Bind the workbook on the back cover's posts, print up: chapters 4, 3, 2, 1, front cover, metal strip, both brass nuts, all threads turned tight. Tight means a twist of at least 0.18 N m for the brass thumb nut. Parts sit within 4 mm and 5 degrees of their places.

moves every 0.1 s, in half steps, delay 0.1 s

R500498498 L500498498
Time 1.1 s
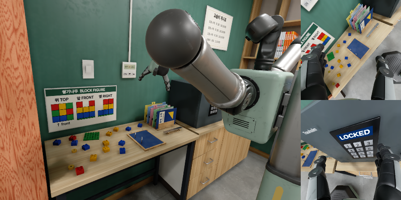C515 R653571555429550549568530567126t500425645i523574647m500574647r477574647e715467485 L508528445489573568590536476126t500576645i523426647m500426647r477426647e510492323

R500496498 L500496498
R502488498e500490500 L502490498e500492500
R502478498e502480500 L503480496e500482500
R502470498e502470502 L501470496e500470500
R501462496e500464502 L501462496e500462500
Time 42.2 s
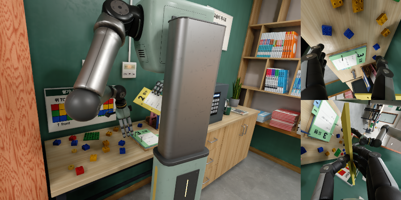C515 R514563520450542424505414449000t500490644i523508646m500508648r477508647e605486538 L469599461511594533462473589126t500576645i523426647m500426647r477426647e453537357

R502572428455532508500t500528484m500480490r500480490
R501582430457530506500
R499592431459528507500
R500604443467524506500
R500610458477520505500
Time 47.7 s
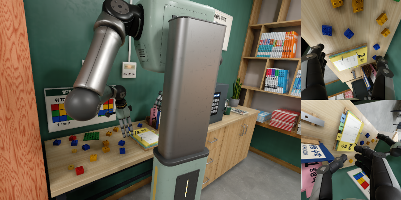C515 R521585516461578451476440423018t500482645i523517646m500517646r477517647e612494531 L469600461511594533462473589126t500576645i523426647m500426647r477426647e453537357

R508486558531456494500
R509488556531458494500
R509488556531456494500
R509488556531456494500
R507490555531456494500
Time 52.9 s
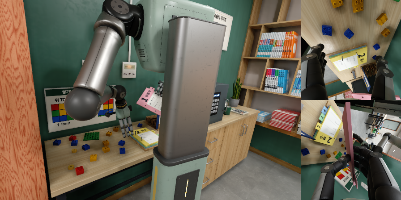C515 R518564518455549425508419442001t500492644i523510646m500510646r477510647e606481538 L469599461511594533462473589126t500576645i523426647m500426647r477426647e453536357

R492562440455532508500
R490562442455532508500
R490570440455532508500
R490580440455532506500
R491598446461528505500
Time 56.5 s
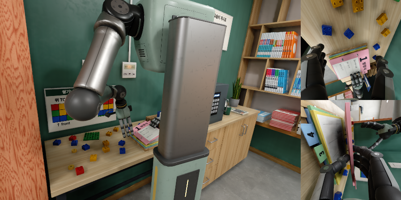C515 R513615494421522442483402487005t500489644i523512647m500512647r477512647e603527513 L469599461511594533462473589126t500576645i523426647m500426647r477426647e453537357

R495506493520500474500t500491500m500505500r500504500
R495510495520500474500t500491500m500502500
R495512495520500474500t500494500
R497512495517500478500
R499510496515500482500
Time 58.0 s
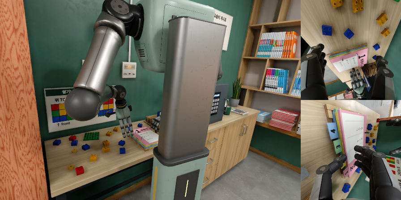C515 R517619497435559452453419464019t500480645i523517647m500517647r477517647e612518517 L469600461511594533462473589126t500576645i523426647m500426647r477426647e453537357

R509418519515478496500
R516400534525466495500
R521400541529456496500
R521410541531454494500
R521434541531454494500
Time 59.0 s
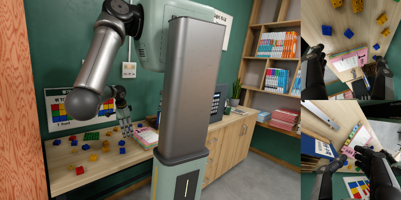C515 R528587518475587458496456410018t500481645i523517647m500517647r477517647e612492533 L469600461511594533462473589126t500576645i523426647m500426647r477426647e453536357

R521486539533454494500
R521488539533454494500
R523488541533454494500
R523490539533456494500
R525496540533454494500
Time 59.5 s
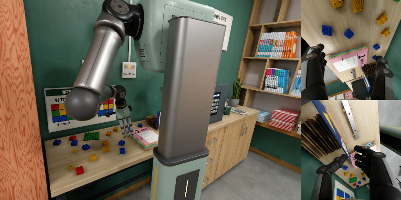C515 R535584530493598480535484408018t500481645i523517647m500517647r477517647e606485537 L468599461511594533462473589126t500576645i523426647m500426647r477426647e453536357

R523506537531456494500
R517528526523470495500
R508548513512484498500
R503550505506494499500
R502540500
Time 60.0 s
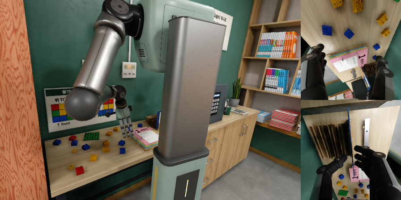C515 R539591538500600499560499420018t500481645i523517647m500517647r477517647e605485538 L469599461511594533462473589126t500576645i523426647m500426647r477426647e453536357

R500526498
R500514498
R501506496
hold
hold
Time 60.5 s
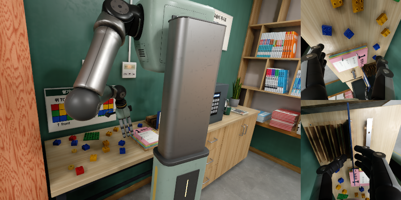C515 R539596539500600500560500420018t500481645i523517647m500517647r477517647e604489537 L469599461511594533462473589126t500576645i523426647m500426647r477426647e453536357

hold
Rt500504500i500496500m500496500r500496500
Rt500506500i500494500m500495500r500495500
Ri500494500m500495500r500495500
Rt500506500i500494500m500494500r500494500
Rt500506500i500494500m500494500r500494500
Rt500506500i500494500m500494500r500494500
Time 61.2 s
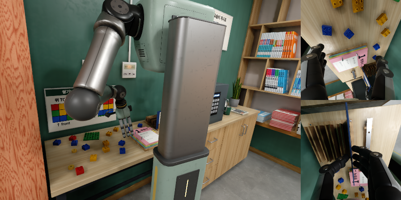C515 R539596538500600500560500420005t500488645i523510647m500510647r477510647e604489537 L469599461511594533462473589126t500576645i523426647m500426647r477426647e453536357

Rt500506500i500495500m500495500r500495500
Rt500511494i500494497m500494497r500494497
R500500498t500522487i500488494m500489494r500489494
Rt500530479i500484491m500484491r500484491
R500490498
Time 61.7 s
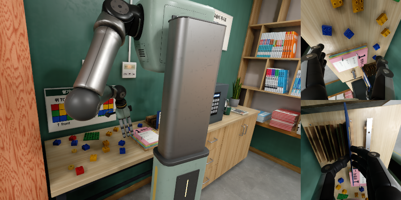C515 R539597538500600500560500420000t500492645i523506647m500507646r477507646e604489537 L469600461511594533462473589126t500576645i523426647m500426647r477426647e453536357

R500474498t500529481i500483491m500483492r500483492e501482504
R498452498498500502500
R495432493494504501500
R490422485484512502500
R484424472469522504500
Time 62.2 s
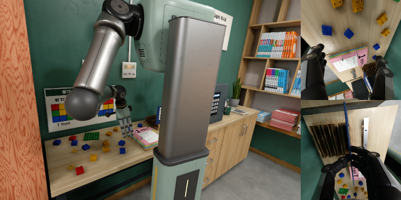C515 R539585537499600496558497419000t500492644i523506646m500507646r477507647e605484538 L469599461511594533462473589126t500576645i523426647m500426647r477426647e453536357

R479442465459530507500e501472504
R477468463455532506500e497484504
R475490460453532506500e498504500
R475508458453534508500e498522498
R477516459453534508500
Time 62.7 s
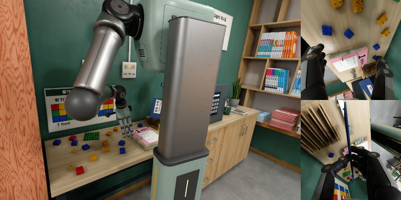C515 R532575527488591460535466413000t500492644i523506646m500507646r477507647e606479538 L468600461511594533462473589126t500576645i523426647m500426647r477426647e453537357

R479518459453532508500
R477518459455532508500
R477520459455534508500
R479520459455534508500
R480520457455532508500
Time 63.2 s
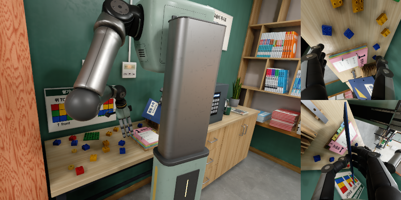C515 R526580516465565432512432428000t500492644i523506646m500507646r477507647e607490536 L469599461511594533462473589126t500576645i523426647m500426647r477426647e453537357

R478520457455532508500
R480522457455534506500
R480526457455534506500
R480530455455534508500t500528482i500483492r500482491
R478546453455532508500
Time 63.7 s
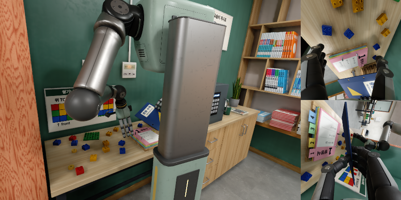C515 R519586504440531426500408462000t500493644i523506646m500507647r477507647e609505528 L469599461511594533462473589126t500576645i523426647m500426647r477426647e453537357

R478570455455532508500
R481582461463528507500
R486584468473522504500
R491572481484514502500
R494554487490508501500
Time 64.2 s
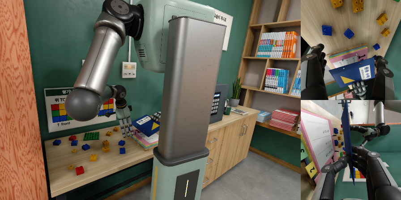C515 R514605495422502438500400496000t500493644i523507647m500507647r477507647e602527515 L469599461511594533462473589126t500576645i523426647m500426647r477426647e453537357

R497530494494504499500
R499512494498502500500
hold
hold
hold
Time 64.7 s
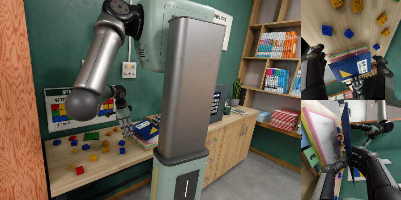C515 R513611494420500440500400500000t500493644i523507647m500507647r477507647e595533511 L469600461511594533462473589126t500576645i523426647m500426647r477426647e453537357

R500504502498500500500
R499510504496500501500
R499508504
R500506500
R502506498
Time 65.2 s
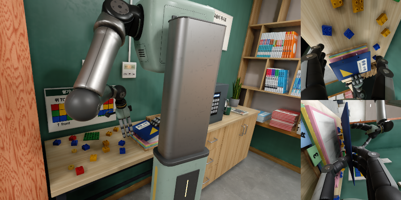C515 R513613495420498440501400502000t500493644i523507647m500507647r477507647e592534511 L468600461511594533462473589126t500576645i523426647m500426647r477426647e453537357

R500506498
R500506498
R500508500t500527483i500482491m500482491r500481490
hold
R500500498
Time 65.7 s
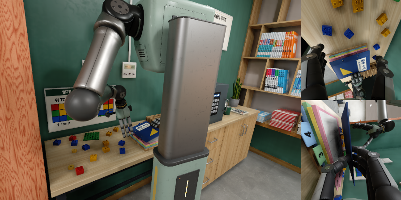C515 R513615495420498440501400502000t500493644i523507647m500507647r477507647e589535510 L469600461511594533462473589126t500576645i523426647m500426647r477426647e453537357

hold
hold
R500498498505502495500t500514493i500491496m500491496r500490496 L500498498t500496500i500504500m500504500r500504500
R500496498508502487500t500501500i500499500m500499500r500499500 L500496498t500493500i500507500m500507500r500507500
R501494496513500482500t500499500i500501500m500501500r500501500 Lt500490500i500509500m500509500r500509500
R499494496517498480500 Lt500490500i500510500m500510500r500510500
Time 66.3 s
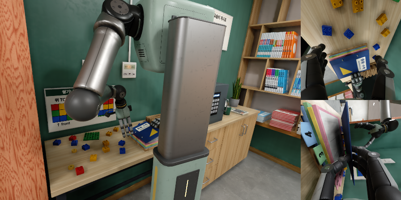C515 R513615495420504441496400499000t500492645i523507647m500507647r477508647e594534511 L468599461511594533462473589124t500572645i523430647m500430647r477430647e453537357

R497496495519500476500t500500499i500501499m500501499r500501499 Lt500491500i500510500m500510500r500510500
R495498495518500474500t500500499 Lt500492500i500511500m500511500r500511500
R497498495520500474500t500496500i500505500m500505500r500505500 Lt500494500i500511500m500511500r500511500
R495500493520500474500t500490500i500509500m500508500r500508500 Lt500494500i500511500m500511500r500511500
R495506493520500474500t500489500 Lt500494500i500511500m500511500r500511500
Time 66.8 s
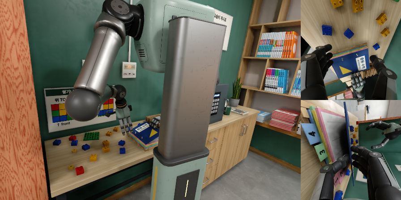C515 R512615494424532443474405482003t500489644i523510647m500510646r477510647e608527511 L469599461511594533462473589095t500559646i523446647m500446647r477446647e453537357

R495508495517500476500t500490500i500505500 Lt500492499i500511500m500511500r500511500
R496508497515500478500t500493500 Lt500491499i500511500m500511500r500511500
R498508498515500482500 Lt500490500i500512500m500512500r500512500
R502506500510500487500 Lt500490500i500512500m500512500r500512500
R506504503505500493500t500499500 Lt500490500i500505500m500505500r500505500
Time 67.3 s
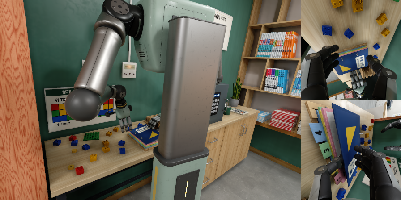C515 R511617493433555450455417468021t500478644i523517647m500517647r477517647e612524512 L468599461511594533462473589069t500549645i523463647m500463647r477463647e453537357

R511502506503500496500 Lt500490500i500505500m500505500r500505500
R515500508t500498501 Lt500490500
R517500510t500498502 Lt500489500
R517500510t500499502 Lt500496499i500504499m500504499r500504499
R517498510 Lt500487497i500508498m500508498r500508498
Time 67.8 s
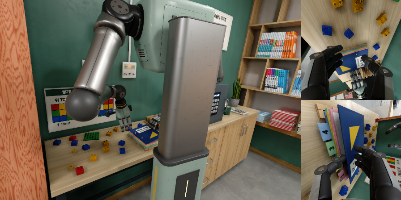C515 R514618495435559451452419466020t500479644i523517647m500517647r477517647e613522512 L468599461511594533462473589047t500535645i523471647m500471647r477471647e453537358

R517494510 Lt500498500i500501500m500501500r500501500
R515478510502496498500t500502500 Lt500495499i500501500m500501500r500501500
R515460508506490497500t500503500 Lt500501501i500496501m500496501r500496501
R519456511515478494500
R524460515522466489500
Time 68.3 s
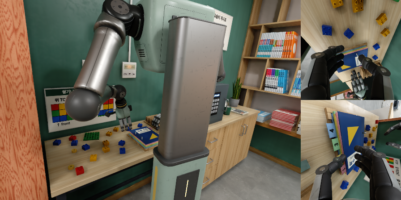C515 R519614499438561451452421462020t500479645i523517647m500517647r477517647e616518514 L469599461511594533462473589037t500528644i523474646m500474646r477474646e453537357

R524468519524460485500 Li500499500m500499500r500499500
R524478517524458485500
R522480513524458485500
R522480513524458483500e465474538
R524480513524458483500
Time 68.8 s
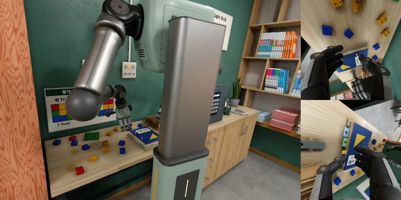C515 R526606503465578449463438431018t500481645i523517647m500517647r477517647e612510523 L468599461511594533462473589040t500529645i523472647m500472647r477472647e453537357

R524482513524458485500
R519486511522466489500
R515488508517472490500
R512490504511480491500
R508492503509486493500
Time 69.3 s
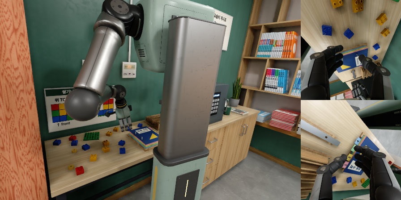C515 R532602507491591459485458411018t500481645i523517647m500517647r477517647e604505530 L468599461511594533462473589040t500529645i523472647m500472647r477472647e453537357

hold
hold
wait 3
R500500498 L501498496
R501500496
hold
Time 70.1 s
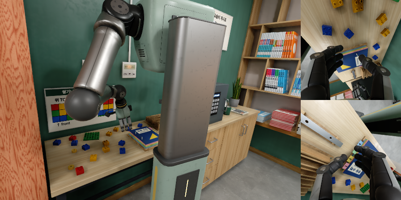C515 R533602508496592462489462408018t500481645i523517647m500517647r477517647e602505531 L468599461511594533462473589040t500529645i523472647m500472647r477472647e453537357

hold
hold
Rt500497501i500504501m500503501r500504501
Rt500484504i500517504m500516504r500518504
Rt500466505i500548502m500537505r500548502
Rt500451500i500567490m500548500r500567490
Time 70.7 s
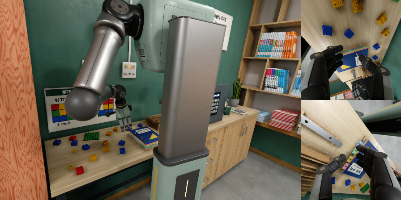C515 R534602508496592462489462408035t500473648i523528650m500526650r477528650e602505531 L468599461511594533462473589040t500529645i523472647m500472647r477472647e453536357

Rt500456495i500558484m500541495r500558484
Rr500535485
Rt500485495i500516490r500516490
Ri500511492m500504499r500511491
Rt500497499i500508494r500508493
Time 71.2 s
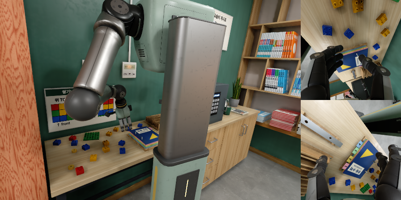C515 R534602508496592462489462408126t500426645i523595635m500573647r477595635e602505531 L468599461511594533462473589040t500529645i523472647m500472647r477472647e453536357

R502500500500498500500t500503500i500506495m500496500r500506495 L495502495499488496500
R502500500502496498500t500507500m500492500 L481504491496468487500
R504502501504492499500t500510500m500489500 L463510487493442477500
R508504503506490497500t500511500i500501499m500490500 L448516481488418470500
R511508506509486495500t500509500m500490500e483494510 L438518478484402468500e539512511
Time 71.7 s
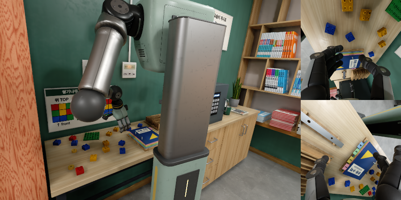C515 R534602509499593464493464407113t500433645i523602629m500564647r477602629e602505532 L463601459513593533434483573040t500529645i523472647m500472647r477472647e457537357

R513510506511482493500t500508500m500489500e476486517 L436518477484398470500e538512515
R515510510513478492500t500506500m500489500e472488516 L436518477486398472500e534512517
R517512510515476492500t500506500m500489500e470492514 L436518477485396474500e532514518
R519514511515476490500t500507499m500489500e468488516 L438518478487396474500e534514521
R521514511517474490500t500507499m500489500e461484517 L438518478489396476500e532512520
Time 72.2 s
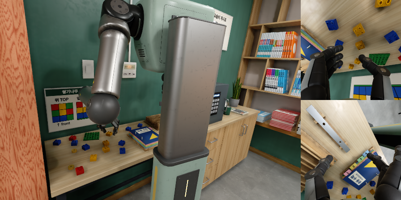C515 R539606512511596476509475404086t500444646i523602629m500548647r477602629e596502535 L445606453509595531402513486040t500529645i523472647m500472647r477472647e467540361

R521514511517472490500t500508500m500488500e459484517 L440518478491396481500e509506509
R522516513517472490500t500509500m500488500e460490513 L438518478491394481500e511508512
R522516513517472490500t500509500m500488500 L436518477492394483500e526514530
R523516511517472490500t500509500m500495500 L438516479494394483500e536520545
R523516511517472490500t500509500m500495500 L438516479494394483500e535524557
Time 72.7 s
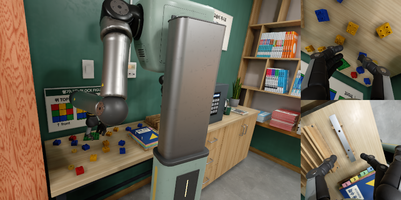C515 R545610516523597496532488406058t500455645i523602629m500531647r477602629e586499539 L428611448499596526462524411040t500529645i523472647m500472647r477472647e473543366

R521514511515474490500t500509500m500496500 L440516480494396485500e529524567
R519514511515476490500t500510500 L438518479492392485500
R519512509515478492500t500511500 L436518477492392485500
R515510506513482494500t500504499i500499501m500492498r500499501 L444514482491404489500
R513508506509484493500t500513497i500497503m500479493r500497503 L454510486489420490500
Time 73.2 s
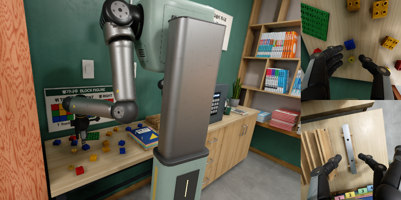C515 R550614519530594516553498415041t500468645i523602629m500526647r477602629e579503538 L411616442493599516558517420040t500529645i523472647m500472647r477472647e480550386

R510506503507488495500t500503500i500501500m500501500r500501500 L465506487487438492500
R506504503506492497500t500502500 L473504490487456494500
R506502501t500499501r500501499 L483502494489472494500
hold
hold
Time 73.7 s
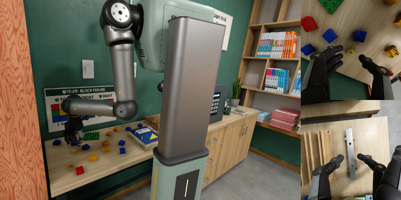C515 R552616521531592523559500420035t500472645i523603629m500525646r477602629e576505537 L404619440497600503588504453040t500529645i523472647m500472647r477472647e479552400

L500498498500500502500
hold
hold
R498514498500498500500 L498512498
R498532498 L497528495
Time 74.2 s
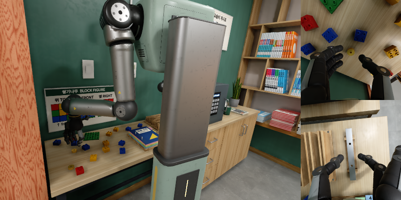C515 R552616521531592523559500420036t500472645i523603629m500526647r477602629e577505537 L403619440496600502588505453040t500529645i523472647m500472647r477472647e478552399

R498544498 L497538494502500502500
R498548500 L499540494
R498538500 L501534494
R500528498500498502500 L501524496
R502520498 L502514500
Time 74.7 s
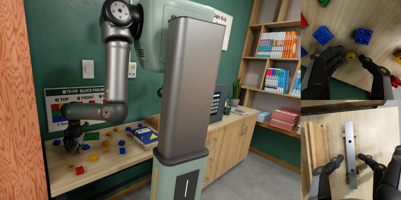C515 R551627521531592523560500420036t500472645i523603629m500526647r477602629e574510535 L403629438495600503588506453040t500529645i523472647m500472647r477472647e471551386

R502510500 L502508500
R500504500
R500500498
Lt500501501
hold
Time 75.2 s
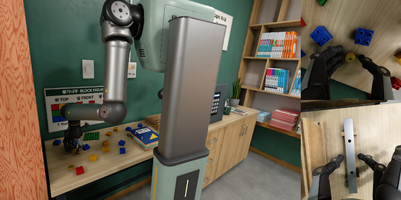C515 R551630521531592523560500420036t500472645i523603629m500526647r477602629e574512534 L403630438495600502588505453039t500529644i523472647m500472647r477472647e469551385

Lt500502501
hold
hold
R500498500
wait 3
Rt500504500m500497500 L502504500t500498501i500504500m500504500r500504500
Rt500507500m500493500 L502502500t500494501i500507500m500507500r500507500
Rt500510500m500490500 Lt500491500i500510500m500510500r500510500
Rt500503499i500499501m500495499 L500502500t500488500i500511500m500511500r500511500
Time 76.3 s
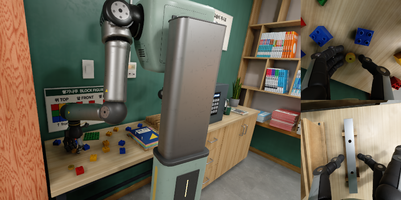C515 R551630521531592523560500420030t500475645i523603629m500523647r477602629e574511534 L403629438496600502588505453035t500528645i523475647m500475647r477475647e470551385

Rt500512496i500497503m500481493r500496503 Lt500492498i500504499m500504499r500504499
Rt500521490i500494505m500466482r500494505 Lt500481493i500509497m500510497r500509497
Rt500528485i500493506m500457472r500494505 Lt500472486i500513494m500515494r500513494
Ri500494505r500494505 Lt500472486i500514495m500518493r500514495
Ri500494505r500494505 Li500510496m500524490r500511496
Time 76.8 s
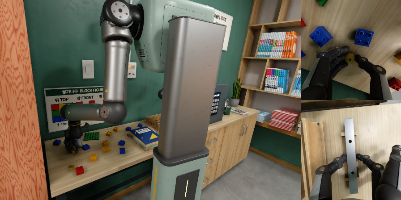C515 R551630521531592523560500420021t500481644i523598633m500520647r477597633e575512534 L403630439495600503588506453019t500516643i523489644m500479647r477488644e469551384

R498496502i500493505r500493505 L500496498t500483493i500503500m500524491r500509497
R498484500502500500500r500493504 L502480500t500485494i500499501
R496470499502496500500r500493504 L508462503500494500500t500486494
R485450492502482500500i500496502r500493504 L525450511500472498500m500523492r500508497
R475446476500464500500t500526486i500496502m500459474r500493504 L547446523500448498500t500485494i500498501m500521492r500506498
